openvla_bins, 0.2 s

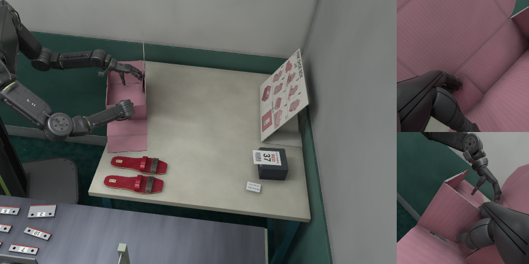R -360 -84 1761, -18 54 82, -7 -84 54, 0, tips 11 38 103, 18 45 106, 3 49 106, -11 39 102, -24 41 92. L -337 -260 1898, 37 67 65, -93 23 30, 81, tips 13 11 103, 18 -89 104, 3 -88 106, -11 -89 103, -24 -88 86. Base. Camera 2045, 6 -70 -71

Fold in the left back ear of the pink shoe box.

128 128 128 128 128 128 0 128 128 128 128 128 128 128 128 128 128 128 128 128 128 128 109 113 120 128 134 134 255 128 128 128 128 128 128 129 127 127 128 128 128 128 128 128 128 128 128
